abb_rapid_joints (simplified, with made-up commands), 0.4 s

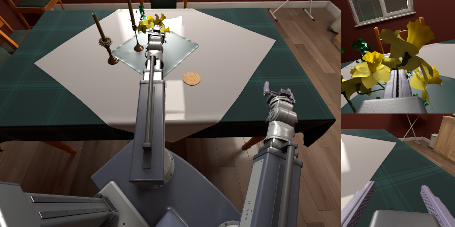R joints -17 6 3 -1 -20 1, 657 10 877, 90 26 -34, 28 -96 0, 80. L joints 44 41 45 -3 -9 -4, 563 677 921, 70 70 -16, 69 -72 -12, 1. Torso joints 469. Camera 9 47 1403, 37 35 -86, 69 -72 0
T_ROB_R: MoveAbsJ [-16.5,6.1,3.1,-0.6,-19.9,0.8], v10, fine, tool0;
T_ROB_R: g_MoveTo 80.0;
T_ROB_L: MoveAbsJ [44.5,41.4,44.7,-2.9,-8.9,-4.1], v10, fine, tool0;
T_ROB_L: g_MoveTo 1.2;
Set_torso [468.6];

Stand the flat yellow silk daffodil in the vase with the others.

T_ROB_L: MoveAbsJ [48.0,46.9,50.2,36.4,-16.3,-46.3], v400, fine, tool0;
T_ROB_L: g_MoveTo 0.0;
